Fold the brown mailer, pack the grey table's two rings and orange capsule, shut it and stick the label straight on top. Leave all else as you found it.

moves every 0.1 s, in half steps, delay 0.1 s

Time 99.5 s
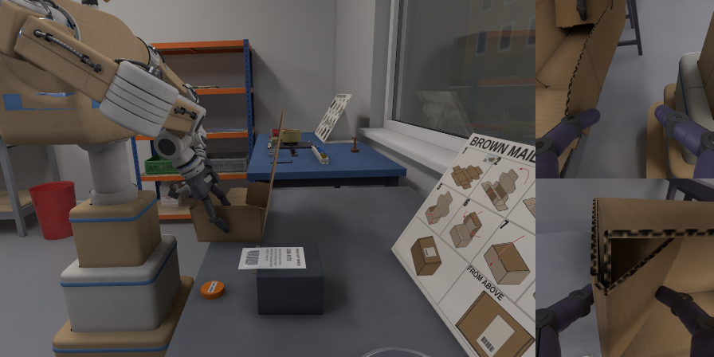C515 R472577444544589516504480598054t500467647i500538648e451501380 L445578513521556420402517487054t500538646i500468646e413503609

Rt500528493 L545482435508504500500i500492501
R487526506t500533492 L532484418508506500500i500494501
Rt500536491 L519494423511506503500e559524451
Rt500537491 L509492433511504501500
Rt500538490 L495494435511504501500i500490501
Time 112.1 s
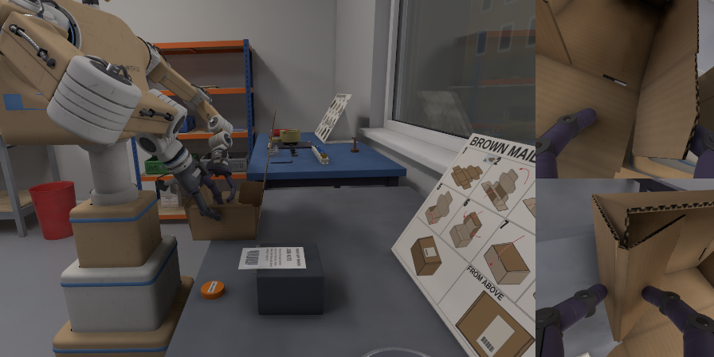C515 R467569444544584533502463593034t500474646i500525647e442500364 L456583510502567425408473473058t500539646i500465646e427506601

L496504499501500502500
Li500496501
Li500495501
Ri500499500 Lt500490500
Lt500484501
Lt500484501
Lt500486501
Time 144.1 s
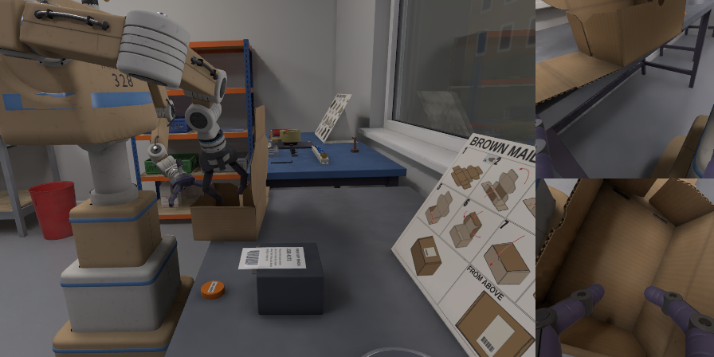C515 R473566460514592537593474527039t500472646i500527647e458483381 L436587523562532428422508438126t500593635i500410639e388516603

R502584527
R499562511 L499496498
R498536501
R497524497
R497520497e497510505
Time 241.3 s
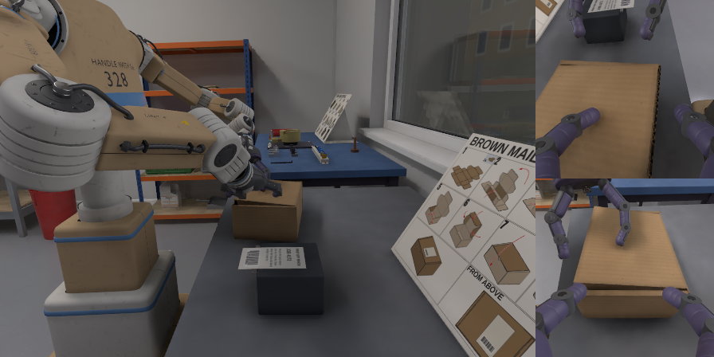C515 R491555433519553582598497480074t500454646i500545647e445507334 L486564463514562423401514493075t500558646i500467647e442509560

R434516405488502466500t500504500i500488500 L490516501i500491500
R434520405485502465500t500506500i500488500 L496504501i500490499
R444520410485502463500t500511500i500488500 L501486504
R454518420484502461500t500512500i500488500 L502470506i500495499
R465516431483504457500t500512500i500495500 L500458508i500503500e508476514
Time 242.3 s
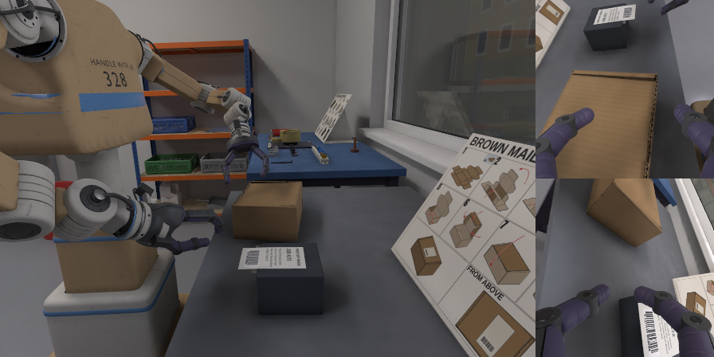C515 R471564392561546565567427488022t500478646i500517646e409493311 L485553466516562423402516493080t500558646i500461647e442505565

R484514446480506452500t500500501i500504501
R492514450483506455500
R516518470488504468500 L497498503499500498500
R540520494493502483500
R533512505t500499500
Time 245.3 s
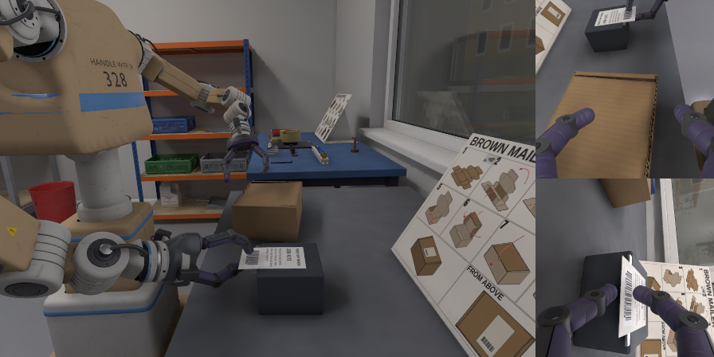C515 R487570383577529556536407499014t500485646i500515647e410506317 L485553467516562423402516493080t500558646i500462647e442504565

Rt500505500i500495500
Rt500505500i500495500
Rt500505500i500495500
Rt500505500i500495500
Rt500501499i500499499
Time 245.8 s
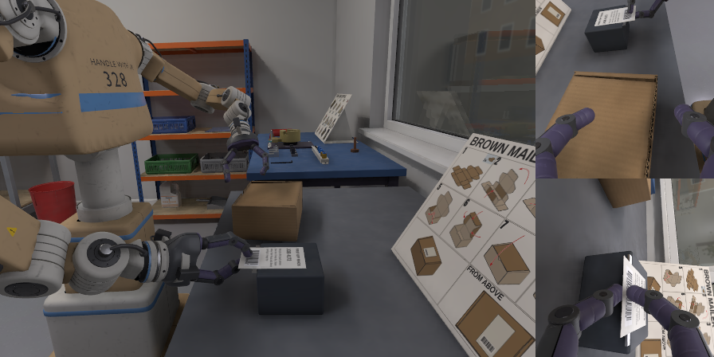C515 R487570383577529556536407499000t500493646i500509647e410506317 L485553467516562423402516493080t500558646i500462647e442504565

Rt500504497i500493496
Rt500508495i500487493
Rt500510495i500484492
Ri500485493
hold
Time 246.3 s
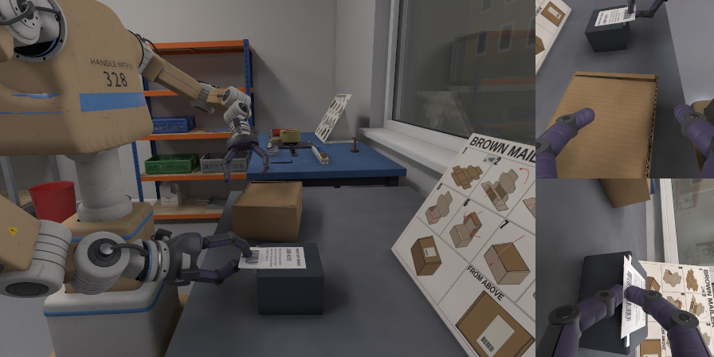C515 R487570383577529556536407499000t500494645i500507646e410506317 L485553467516562423402516493080t500558646i500462647e442504565

hold
R485476498
R470452498
R453426497
R458406500
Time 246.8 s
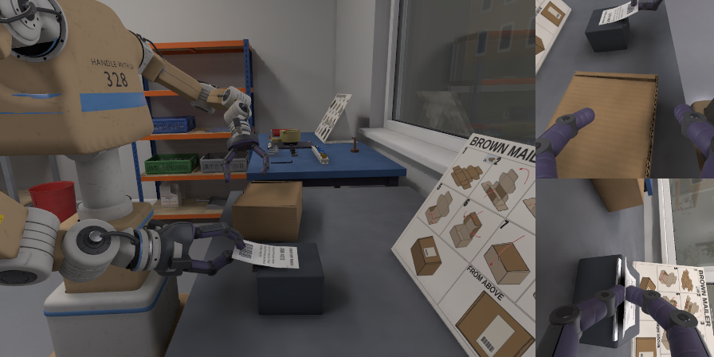C515 R483564383577530556536407499000t500494645i500506645e409502315 L485553466516562423402516493080t500558646i500462647e442504565

R484404515
R511418530
R513450523
hold
R499494502
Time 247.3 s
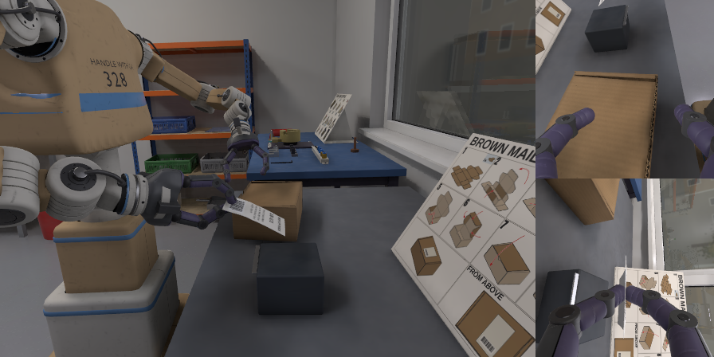C515 R481545387577530556537407499000t500494645i500506645e408489309 L485553467516562423402516493080t500558646i500462647e442504565

hold
hold
B501508496
B501521490
B502535484
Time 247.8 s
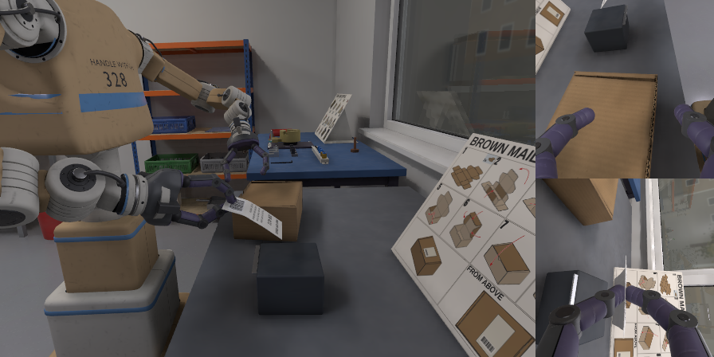C515 R481546387578529555536407498000t500494645i500506645e408489310 L485553467515562423402516494080t500558646i500462647e442504566

B503547478
B504555474
B505558473
B505559472
B504553475
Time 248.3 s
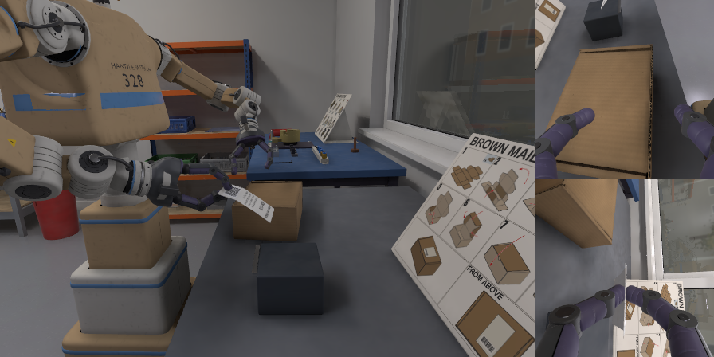C515 R477545409582529548536407496000t500494645i500506645e398490335 L488553488508562422401516502080t500558646i500462647e453504587

B503544480
B502532486
B501518492
hold
hold
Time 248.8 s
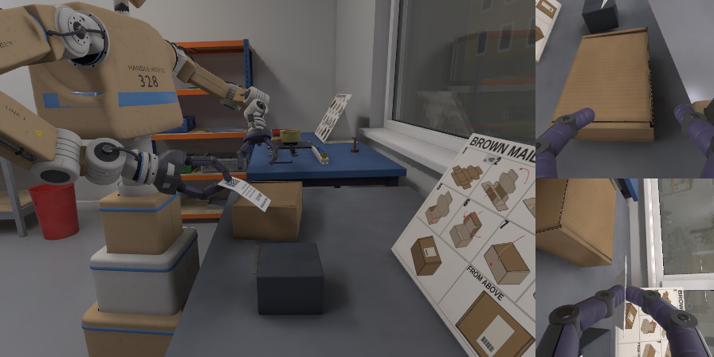C515 R475545422585530543536407494000t500494645i500506645e391489355 L491553500504561421402516508080t500558646i500462647e464504603

hold
hold
hold
hold
hold
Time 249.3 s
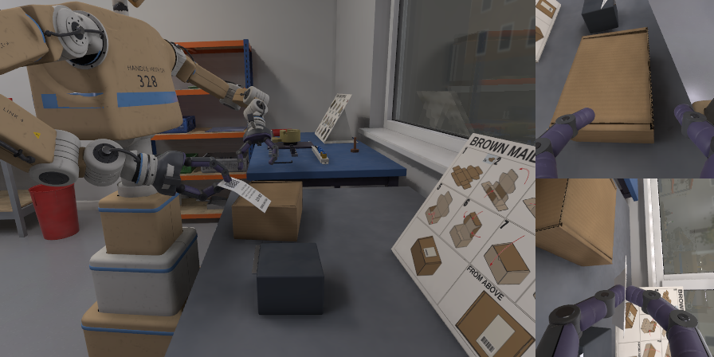C515 R475545421585529544536407493000t500494645i500506645e391489355 L491553499504562421402516508080t500558646i500462647e463504603

R500498508 L503498497500498500500t500497500i500501500
R512498542 L527498484498490499500t500481500i500510500
R527498578500498500500 L552498470496482499500
R535498596500496500500 L566498462496476499500t500486500i500505500
R535498598 L570496461496474499500t500491500i500504500
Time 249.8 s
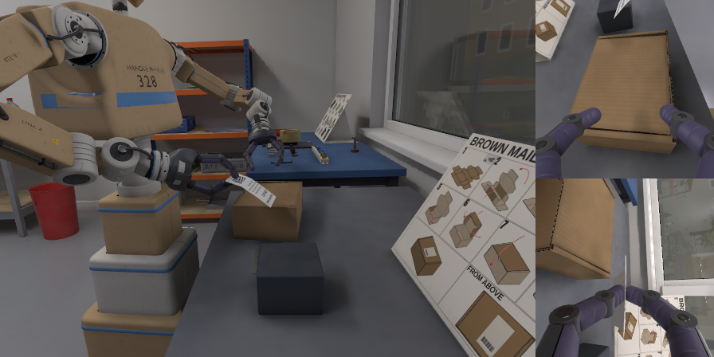C515 R480545432585529545535407494000t500494645i500506645e393497358 L499553494511560421401516499055t500541646i500469647e465506600

R533498599500496500500 L567496459495474497500t500489500
R531498599 L562496461495476497500t500497500i500507499
R533496599498498501500e551574568 L541496476498484499500t500489497i500519494
R528498590498496501500t500510495i500487494e551558566 Lt500496499i500504499
R515510558e530536545 Lt500497500i500494501
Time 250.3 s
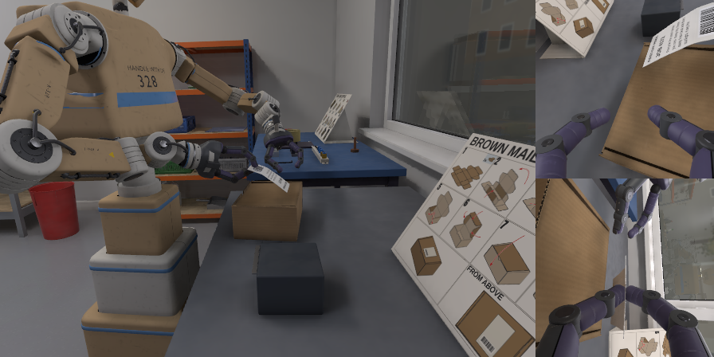C515 R490546458584529546535407495000t500494645i500506645e404520373 L514553485525558422403517481030t500528645i500482644e469509588

R502522520e506516521
R492528502501500502500e498506507
R492530500501500504500 L498498499
R488528501502500508500
R486526502501500512500
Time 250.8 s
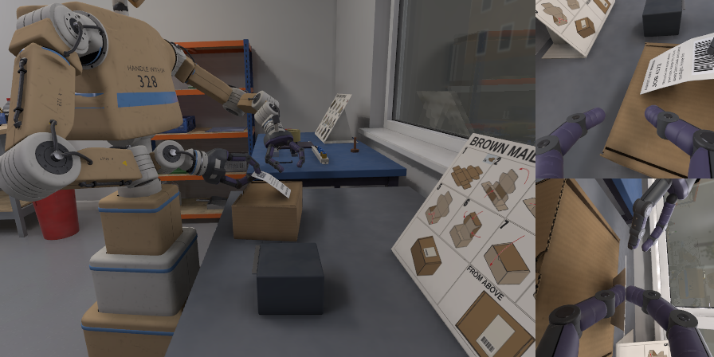C515 R490553463583531547537407495000t500494645i500506645e407526380 L514553485526558422403517480039t500528646i500473646e469510588

R486524502501500516500
R488520501501500516500
R492512500501500510500
R496504499501500504500
R498498501
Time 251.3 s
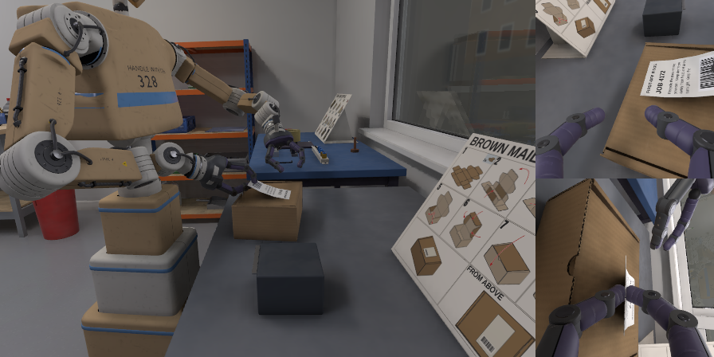C515 R487559464579539548548412493000t500494645i500506645e407525380 L514553486526558422403517480039t500528646i500472646e469510588

hold
hold
hold
R499496502
hold
R499496502
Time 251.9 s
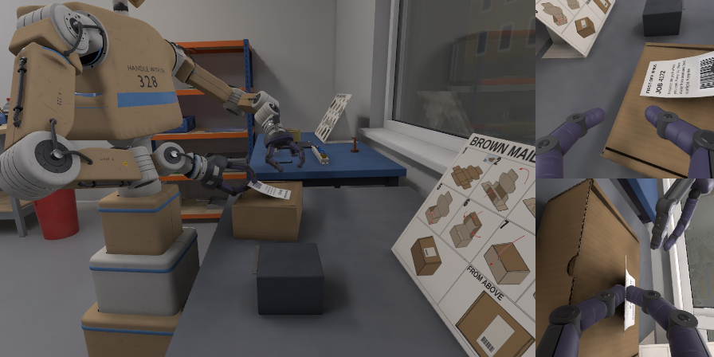C515 R488558464579539548548412493000t500494645i500506645e407525380 L514553486526558422403517480039t500528646i500472646e469510588

hold
hold
hold
L496510459
L492524417e513514425
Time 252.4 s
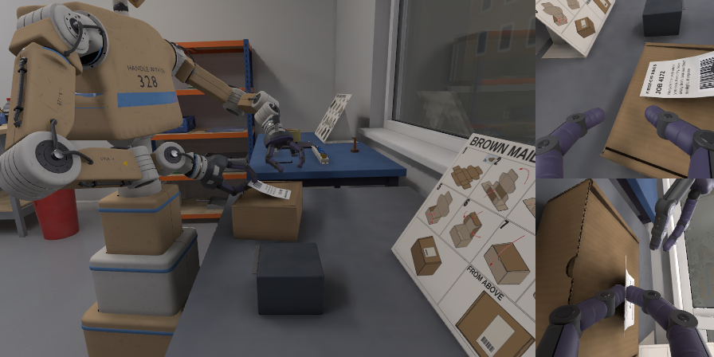C515 R488558464579539548548412493000t500494645i500506645e407525380 L515553485526558422403517480039t500528646i500472646e469510588

L490532401e511516411
L490532409e504516413
L492526444
L494518481
L496516499
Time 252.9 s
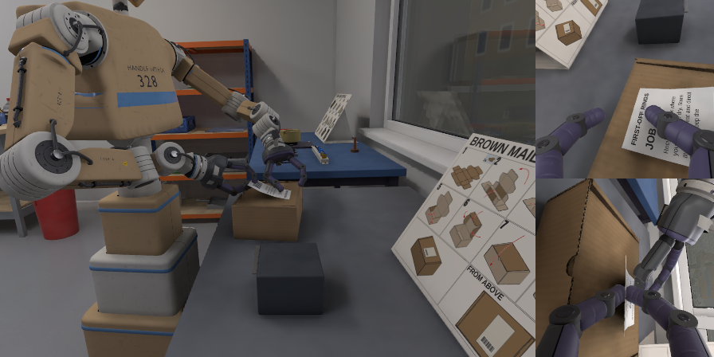C515 R488558464579539548548412493000t500494645i500506645e407525380 L513562464526558422403517481039t500528646i500472646e470514569

L497516503
L499510502
hold
Lt500502501
hold
Rt500507497i500490496
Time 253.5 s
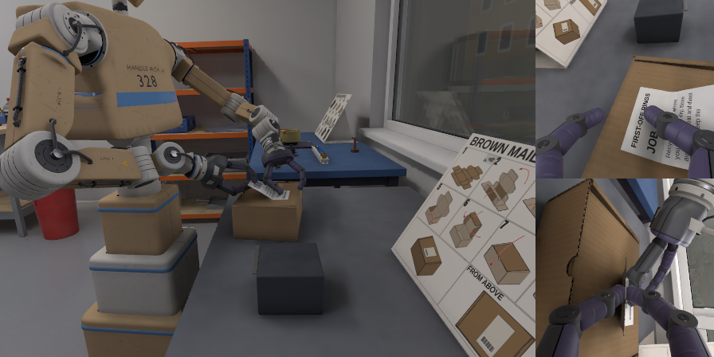C515 R488558464579539548548412493000t500495645i500506646e407525380 L513563464525557422403516480038t500527645i500472646e469515568

R501494502t500502499i500497499 Lt500503502
R502490501t500499500i500501500
R501490502t500497500i500503500
R500492500t500495500i500505500 L499508502
Rt500493500i500506500 Lt500503501
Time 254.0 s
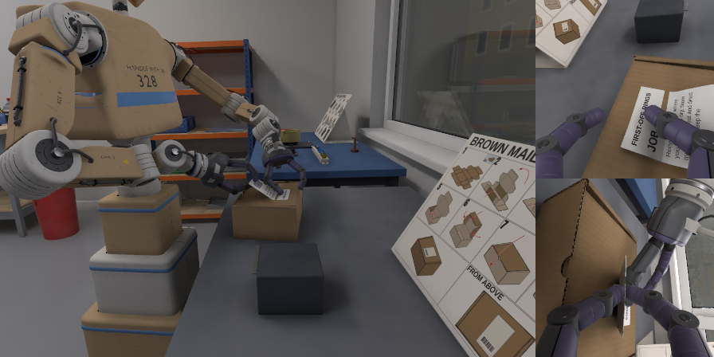C515 R488557464579539548548412493000t500492646i500508646e408525380 L513563464525557422403516480039t500528646i500472646e469515568

Rt500493500i500504501
Rt500494500
Lt500504501
Ri500501500
hold
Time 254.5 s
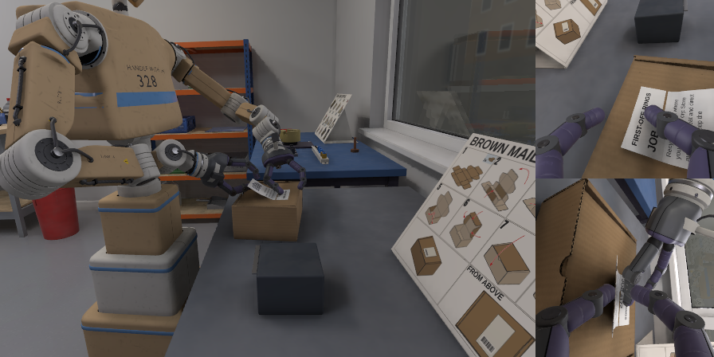C515 R488557464579539548548412493014t500483646i500513647e408524379 L513563464525557422403516480039t500528646i500472646e469515568

R496496501t500501501
R494496502
R492498502t500502500 Lt500504501
R491498505t500502500
R491496505
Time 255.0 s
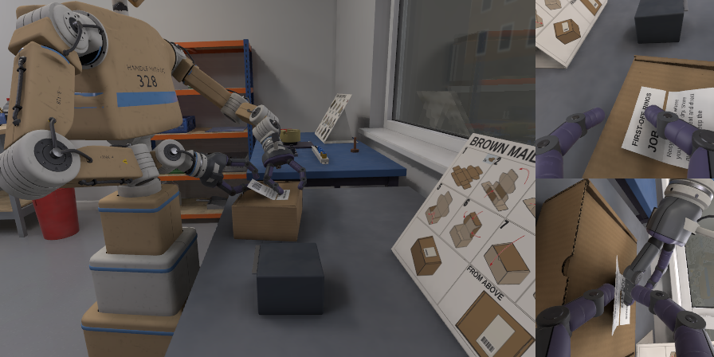C515 R488557464579539548548412493014t500483647i500514647e407525379 L513563464525557422403516480039t500528646i500472646e469515568

R489496505t500503499
R488496503
R488494503t500504499
R488494503t500504498
R488496503t500504498
